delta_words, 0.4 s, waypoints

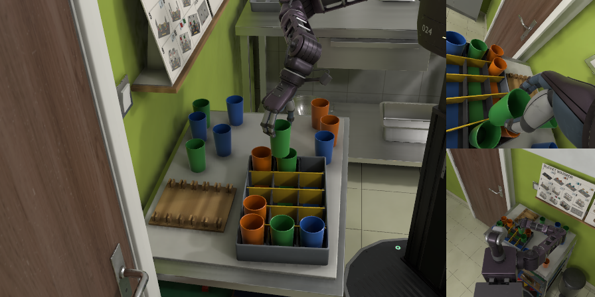R 93 729 1098, 0 100 0, -80 0 -61, 47, tips 13 9 105, 20 69 105, 6 68 105, -8 35 48, -18 35 43. Base. Camera 934, -4 58 81, 100 7 0

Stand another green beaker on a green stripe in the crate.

R right 11 down 11 near 36 tipaway 0 close 15t501515498i499492499m500490498r499501499l500500500 B500500500
